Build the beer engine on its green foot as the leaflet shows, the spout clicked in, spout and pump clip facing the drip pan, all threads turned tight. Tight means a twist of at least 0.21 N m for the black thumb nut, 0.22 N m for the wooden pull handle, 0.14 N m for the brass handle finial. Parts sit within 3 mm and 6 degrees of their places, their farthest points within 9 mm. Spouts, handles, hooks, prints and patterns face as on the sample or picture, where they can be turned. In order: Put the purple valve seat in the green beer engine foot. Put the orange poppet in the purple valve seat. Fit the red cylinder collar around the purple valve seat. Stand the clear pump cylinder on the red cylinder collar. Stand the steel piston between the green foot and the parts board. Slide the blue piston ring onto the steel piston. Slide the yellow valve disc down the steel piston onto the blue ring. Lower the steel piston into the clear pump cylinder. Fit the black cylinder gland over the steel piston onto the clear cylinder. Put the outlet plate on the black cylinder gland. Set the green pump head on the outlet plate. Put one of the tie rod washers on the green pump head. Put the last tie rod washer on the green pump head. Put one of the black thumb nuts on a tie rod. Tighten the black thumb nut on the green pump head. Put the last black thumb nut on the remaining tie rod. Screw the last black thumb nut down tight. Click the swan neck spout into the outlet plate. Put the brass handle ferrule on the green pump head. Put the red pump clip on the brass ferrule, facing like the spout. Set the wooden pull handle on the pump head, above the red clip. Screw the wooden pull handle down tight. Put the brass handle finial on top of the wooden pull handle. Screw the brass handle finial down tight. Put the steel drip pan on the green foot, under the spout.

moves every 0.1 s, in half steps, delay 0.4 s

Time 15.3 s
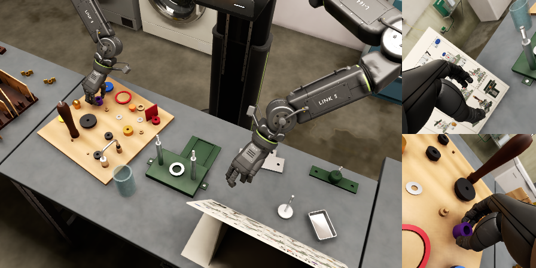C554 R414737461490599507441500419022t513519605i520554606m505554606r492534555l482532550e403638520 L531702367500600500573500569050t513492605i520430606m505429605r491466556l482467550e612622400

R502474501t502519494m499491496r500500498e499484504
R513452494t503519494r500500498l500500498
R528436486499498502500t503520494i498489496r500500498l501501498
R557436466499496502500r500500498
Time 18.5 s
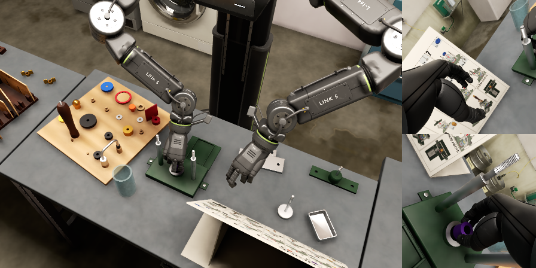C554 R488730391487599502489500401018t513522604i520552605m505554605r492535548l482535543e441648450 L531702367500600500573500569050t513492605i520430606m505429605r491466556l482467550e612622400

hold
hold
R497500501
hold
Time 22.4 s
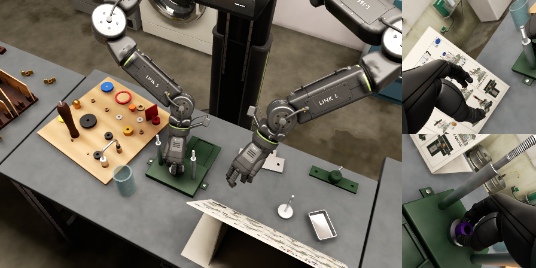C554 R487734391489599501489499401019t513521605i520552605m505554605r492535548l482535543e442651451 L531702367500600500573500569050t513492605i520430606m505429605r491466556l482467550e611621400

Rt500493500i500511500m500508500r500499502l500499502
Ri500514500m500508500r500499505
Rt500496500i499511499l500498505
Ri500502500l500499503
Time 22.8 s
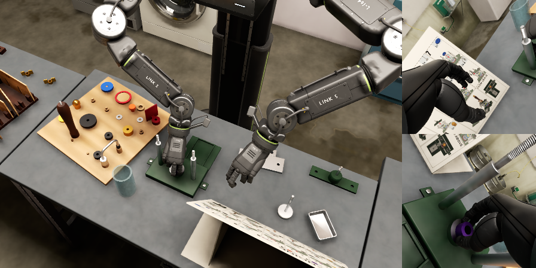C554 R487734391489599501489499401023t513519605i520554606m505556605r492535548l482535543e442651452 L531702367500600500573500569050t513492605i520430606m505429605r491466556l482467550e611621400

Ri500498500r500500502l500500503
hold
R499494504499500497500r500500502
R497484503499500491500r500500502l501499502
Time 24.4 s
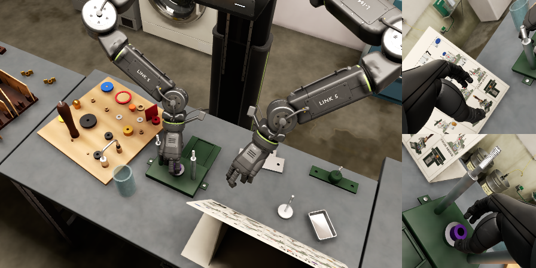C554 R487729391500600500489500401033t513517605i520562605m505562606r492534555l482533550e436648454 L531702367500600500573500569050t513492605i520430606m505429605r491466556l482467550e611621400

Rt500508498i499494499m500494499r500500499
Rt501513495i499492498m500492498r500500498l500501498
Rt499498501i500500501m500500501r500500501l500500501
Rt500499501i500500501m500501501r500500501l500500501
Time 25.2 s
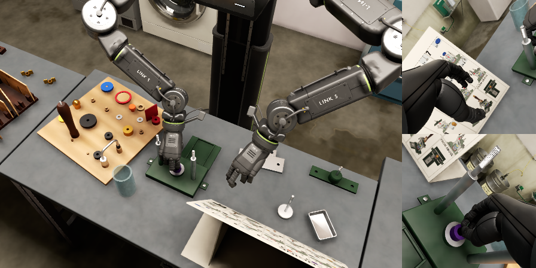C554 R487729391500600500489500401000t514537601i519547604m505547603r492534553l482533548e436648454 L531702367500600500573500569050t513492605i520430606m505429605r491466556l482467550e611621400

R499518502
R499522504
R499522504
hold
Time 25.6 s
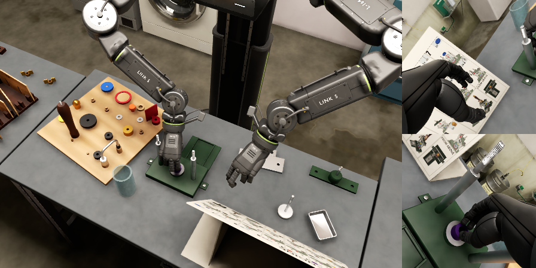C554 R487731391500600500489500401010t513528604i520551605m505551605r492534555l482533550e436649454 L531702367500600500573500569050t513492605i520430606m505429605r491466556l482467550e611621400

Ri500502501
hold
hold
R499502504i500503502m501503502e502494494
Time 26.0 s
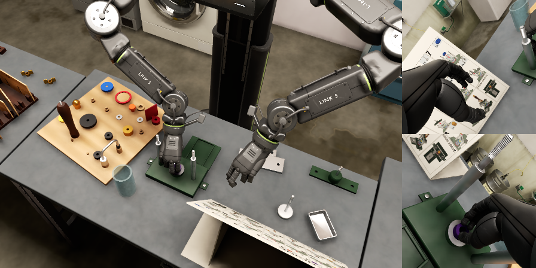C554 R487733391500600499489499401010t512527604i520550604m505550604r492534555l482533550e437651455 L531702367500600500573500569050t513492605i520430606m505429605r491466556l482467550e611621400

R500486506
R502466507t501501501
R505442512502498501500t500498500i500504500m500504500
R509414526501494503500t500492500i500508499m500508499e472446497
R513394540501490504500t500488499i500511499m500511499e465432499
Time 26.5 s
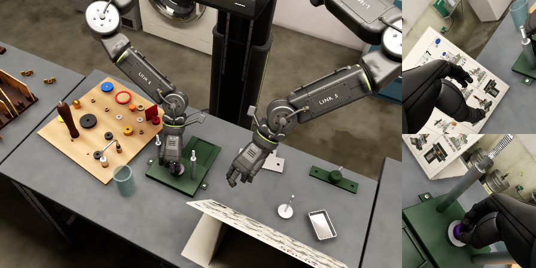C554 R487732391500600499489499401011t512527604i520550605m505550605r492534555l482533550e437650454 L531702367500600500573500569050t513492605i520430606m505429605r491466556l482467550e611622400

R511386552501488504500t500490500e461426504
R503394562500486506500e458432514
R486430582500484506500e451446528
R469470597501480509500e444468545
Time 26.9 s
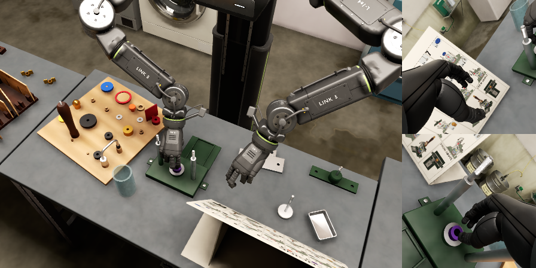C554 R488722393499600500491500400022t512523605i520557606m506558605r492534555l482533550e432642454 L531702367500600500573500569050t513492605i520430606m505429605r491466556l482467550e612622400

R450506610502480507500e438490564
R436524614502482507500e433500579
R424532612500482506500e430500593
R417534608500484506500e432504608
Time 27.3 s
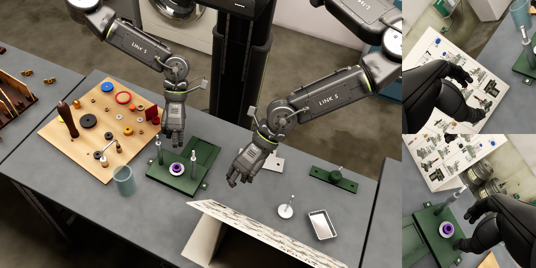C554 R488707402496600499498499400036t512515605i520564605m506564605r492534555l482533550e426634456 L531702367500600500573500569050t513492605i520430606m505429605r491466556l482467550e611621400

R412536604501486504500e435516632
R409536601501488504500e442526656
R406536598501488504500e453520666
R405538594500488506500e467508664
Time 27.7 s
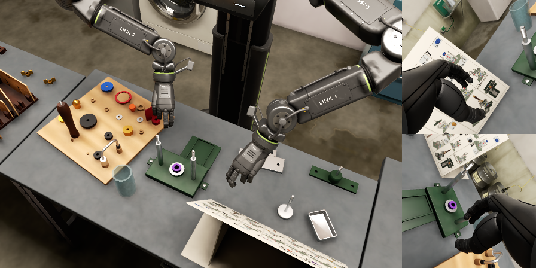C554 R476710423491600498510499401037t512515605i520564605m506564605r492534555l482533550e412633474 L531702367500600500573500569050t513492605i520430606m505429605r491466556l482467550e611621400

R407550586500490506500e483502637
R417562576501492504500e494502611
R437566558499494502500e502510574
R458558539499496502500e506516542
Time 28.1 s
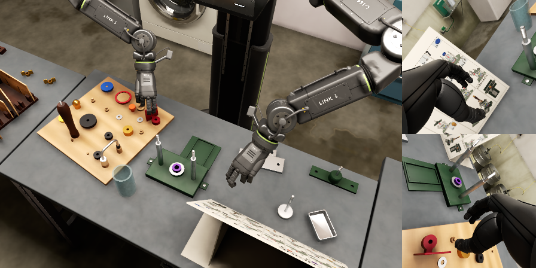C554 R460716440489599497518499402037t512515605i520564605m506564605r492534555l482533550e403636501 L531702367500600500573500569050t513492605i520430606m505429605r491466556l482467550e612621400

R479538521
hold
hold
hold
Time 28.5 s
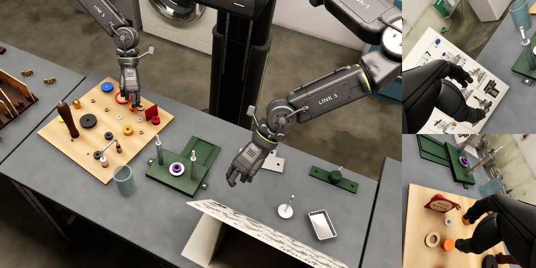C554 R448725451487599497523500403037t512515605i520564605m506564605r492534555l482533550e402637515 L531702367500600500573500569050t513492605i520430606m505429605r491466556l482467550e611621400

hold
hold
hold
R503498499
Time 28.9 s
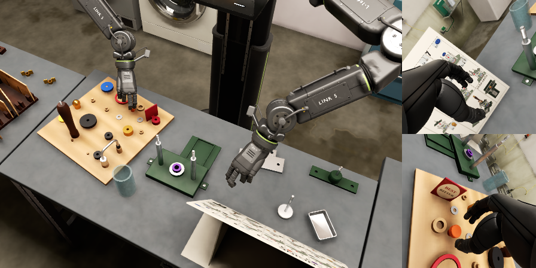C554 R445730453486599496523500403037t512515605i520564605m506564605r492534555l482533550e403639518 L531702367500600500573500569050t513492605i520430606m505429605r491466556l482467550e611621400

hold
hold
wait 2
R501516503
R501532503
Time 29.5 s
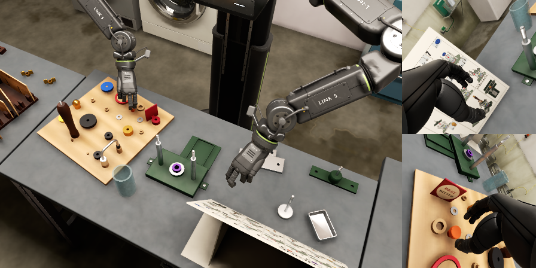C554 R445730453486599496523500403037t512515605i520564605m506564605r492534555l482533550e403639517 L531702367500600500573500569050t513492605i520430606m505429605r491466556l482467550e611621400

R501538503
R499532502
hold
R501508503
hold
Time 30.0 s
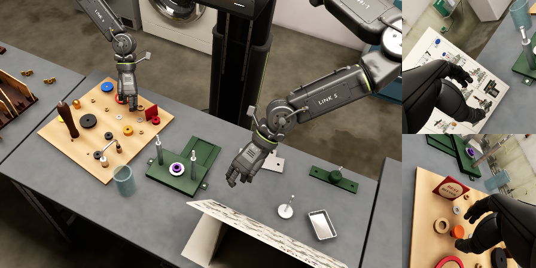C554 R445733453486599496523500403037t512515605i520564605m506564605r492534555l482533550e403640516 L531702367500600500573500569050t513492605i520430606m505429605r491466556l482467550e611621400

Rt500504500i500498500m499497500
Rt500506500i500495500m499495500
Rm500495500
Rt500505500i500495500m500495500
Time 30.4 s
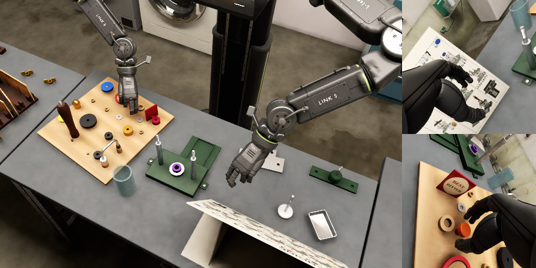C554 R445736453486599496523500403037t512515605i520564605m506564605r492534555l482533550e404643515 L531702367500600500573500569050t513492605i520430606m505429605r491466556l482467550e611621400

Rt500505500i500495500m500495500
Ri500495500m500495500
Rt500504500i500495500m500495500
Rt500499500i500495500m500501500
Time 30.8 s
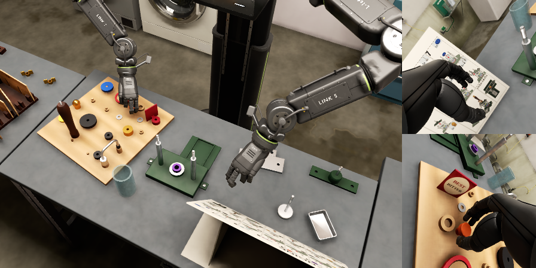C554 R445737453486599496523500403025t512521605i520559605m505558605r492534555l482533550e404643515 L531702367500600500573500569050t513492605i520430606m505429605r491466556l482467550e611621400

Rt500504499i500499500m500499499
Rt501509497i500498499m500497498r500500499l500500499
R499498502t501511497m500495499r500500497l501500498
R499488502i499497499
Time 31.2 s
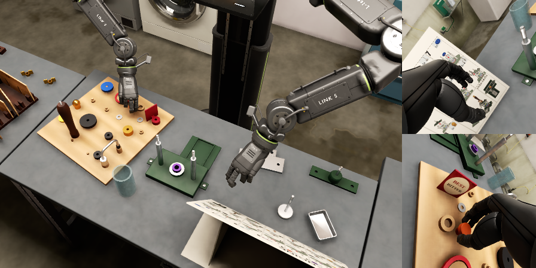C554 R445737453486599496523500403019t512522605i520554606m505555606r492534555l482533550e404643515 L531702367500600500573500569050t513492605i520430606m505429605r491466556l482467550e611621400

R502474501t501508498i499496498r500500498l501500498
R508450494i499495499m500495498r500500498l500500498
R519428485r500500498
R539414469500502500500
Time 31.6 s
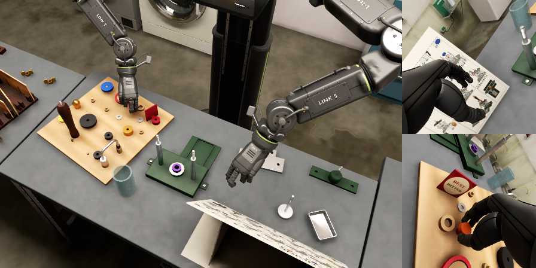C554 R445736453486599496523500403018t513525604i520555605m505555606r492534553l482533548e404643515 L531702367500600500573500569050t513492605i520430606m505429605r491466556l482467550e611621400

R559412452t500510498r500500498l500501498e496484448
R578432434500504500500i499495498m500495498r500500498e502502408
R589454424t501511497r500500498l500501498e514516378
R596476415500504500500t501512497m500494498r500501498
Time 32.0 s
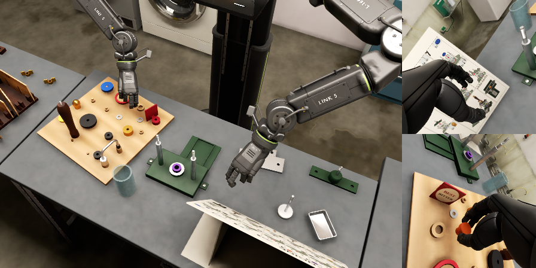C554 R447727451486599496523500403018t513524604i520554605m505555605r492534551l482533546e403639517 L531702367500600500573500569050t513492605i520430606m505429605r491466556l482467550e611621400

R598488411500506500500l500501499
R595492406500506500500l500501499
R592494403500508500500i499494499r499501499e567530370
R587494400498508499500e572522378
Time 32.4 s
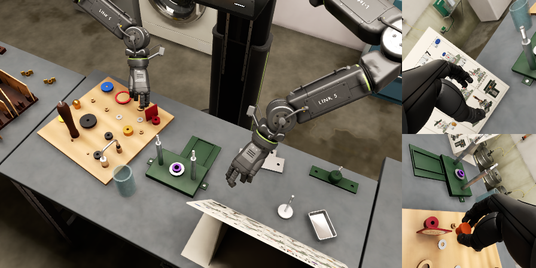C554 R462716438486599497521500402017t513524605i520554605m506555605r492534549l482534544e405640498 L531702367500600500573500569050t513492605i520430606m505429605r491466556l482467550e611621400

R582494394498508499500e577518390
R571500390498508499500e579514403
R555508385498510499500
R531530388498512499500
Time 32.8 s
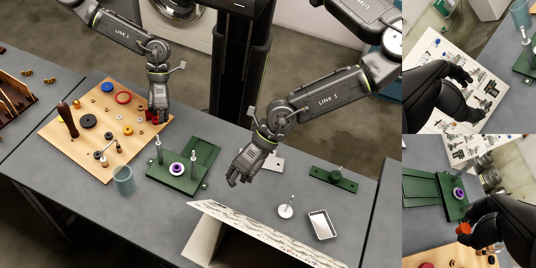C554 R476716423486599498517501401017t513525605i520554605m506555605r491535547l482535543e412645481 L531702367500600500573500569050t513492605i520430606m505429605r491466556l482467550e611621400

R507550399498512499500
R491560428
R486556458498504499500
R489538482
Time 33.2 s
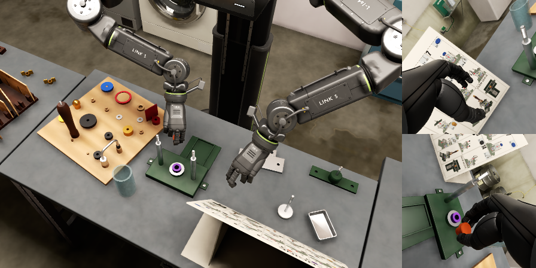C554 R489717401486599499511501401017t513524605i520554606m506555605r491535547l482535543e429649460 L531702367500600500573500569050t513492605i520430606m505429605r491466556l482467550e611621400

R491520495
hold
hold
hold
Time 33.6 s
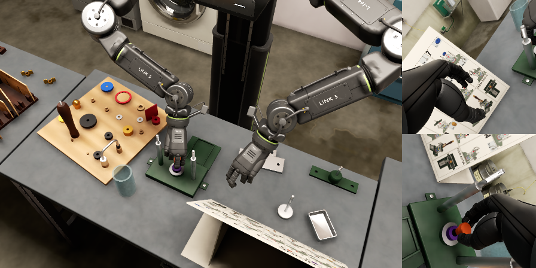C554 R488726391486599500507501400017t513524605i520554606m506555605r491535547l482535543e435653457 L531702367500600500573500569050t513492605i520430606m505429605r491466556l482467550e611621400

hold
hold
hold
R499498504
hold
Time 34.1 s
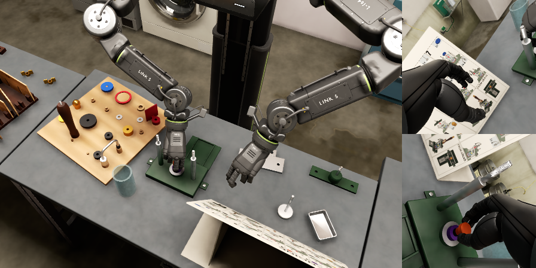C554 R487728391486599499507500400017t513524605i520554606m506555605r491535547l482535543e436654457 L531702367500600500573500569050t513492605i520430606m505429605r491466556l482467550e612621400

hold
R497500503496502499500e498498499
R496502505494500498500
R496506505494500498500
R499506504
R499506502
R499506502
R499510502
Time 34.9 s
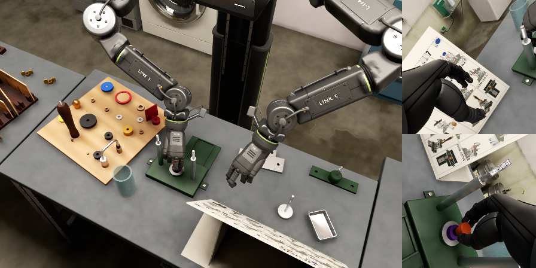C554 R487728391487599497507498400017t513524605i520554606m506555605r491535547l482535543e435654458 L531702367500600500573500569050t513492605i520430606m505429605r491466556l482467550e612622400

R499514504
R499516504
R499516504
R499510502
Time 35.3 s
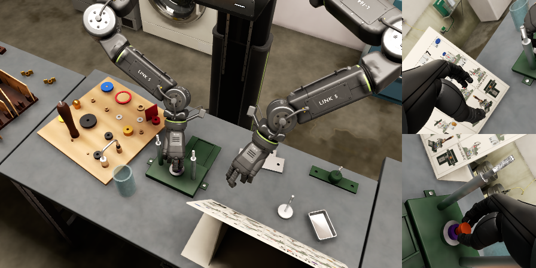C554 R487729391487599497507497400017t513524605i520554606m506555605r491535547l482535543e435655458 L531702367500600500573500569050t513492605i520430606m505429605r491466556l482467550e612621400

hold
R499500502
hold
hold
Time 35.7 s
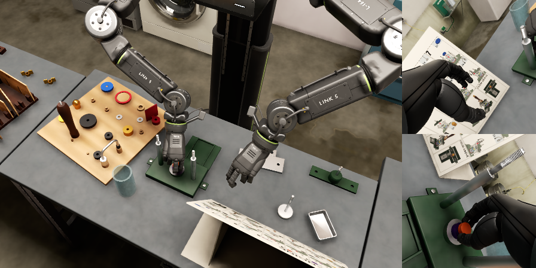C554 R487732391487599497507497400017t513525605i520554606m506555605r491535547l482535543e436657459 L531702367500600500573500569050t513492605i520430606m505429605r491466556l482467550e612622400

Rt500506499i500497499m499497499
Rt501500500i500499500m500499500
Rt500499500i500501500m500501500
Rt500499500i500502500m501502500
Rt500498500i500503500m500503500
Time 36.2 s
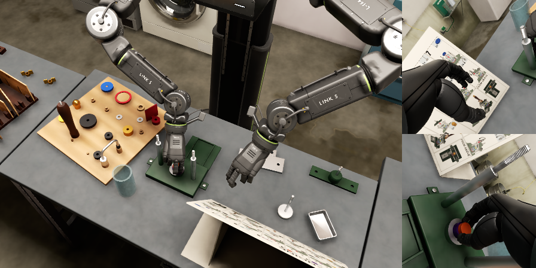C554 R487732391487599497507497400017t513524605i520554606m506555605r491535547l482535543e436657459 L531702367500600500573500569050t513492605i520430606m505429605r491466556l482467550e612622400

Rt500498500i500503500m500503500
Rt500493500i500507500m500507500r500500502l500499502
Rm500505500r500499503
Rr501498504l501498505
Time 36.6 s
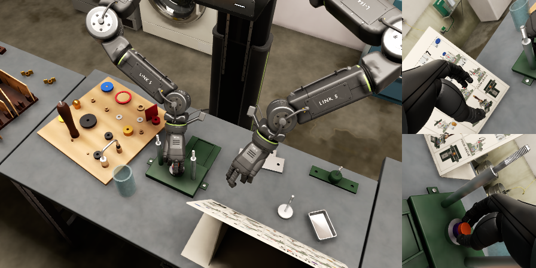C554 R487732391487599497507497400021t513522605i520556606m506556606r491535547l482535543e436657459 L531702367500600500573500569050t513492605i520430606m505429605r491466556l482467550e612622400

Rr500499505l500499503
Rl500500503
Rr500501503l500500501
R499488504r500500502l501500501
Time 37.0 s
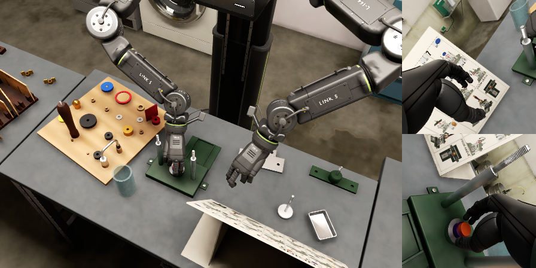C554 R487732391487599497507497400034t513516605i520563606m506563606r491535550l481534545e436657459 L531702367500600500573500569050t513492605i520430606m505429605r491466556l482467550e612622400

R500468506l501500501
R503442516500504500500t500496500i500504500m500505500
R508416528501506498500t500490500i500510500m500510500l500500501e473460498
R509398543501510498500t500485500i500515500m500515500e466452500
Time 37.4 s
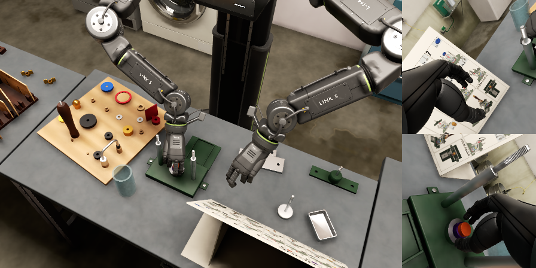C554 R487732391487599497507497400035t513515605i520563606m506563606r492534555l482533548e436657459 L531702367500600500573500569050t513492605i520430606m505429605r491466556l482467550e612622400

R504388552501510498500t500485500i500514500m500514500e463448503
R496404564503512499500
R485434575503514499500t500496499
R470472589503516499500e458468526
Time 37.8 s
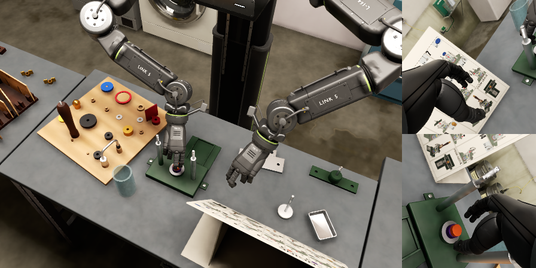C554 R488722394487599497504497400049t513509605i520570606m506570606r492534555l482533549e433654459 L531702367500600500573500569050t513492605i520430606m505429605r491466556l482467550e612621400

R455502601503516499500e452460531
R443520608503516499500e447470546
R432528608503514499500e445488566
R426532607503514499500e444502585
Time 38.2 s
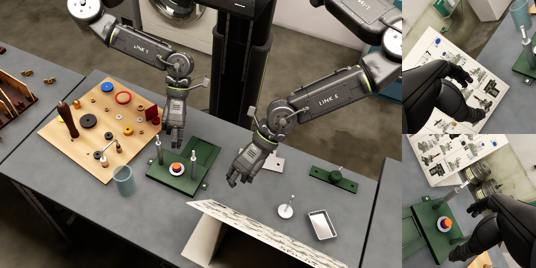C554 R487707405488599498497498400072t513497605i520582606m506581606r491534555l482533550e427646461 L531702367500600500573500569050t513492605i520430606m505429605r491466556l482467550e611621400

R423534603503512499500
R420532600501512498500
R416532597501512498500
R415532595501510498500
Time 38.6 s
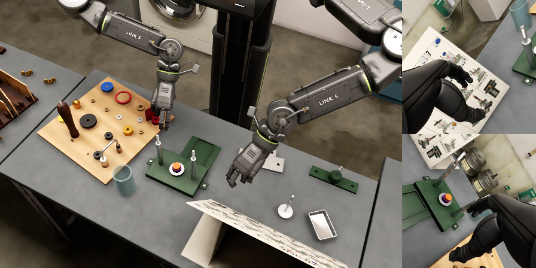C554 R475711425489599500487498401072t513497604i520582606m506582606r491534555l482533550e415642473 L531702367500600500573500569050t513492605i520430606m505429605r491466556l482467550e611621400

R414536592503510499500
R415538590502510501500
R413542588500510500500e486486628
R414544586500508500500
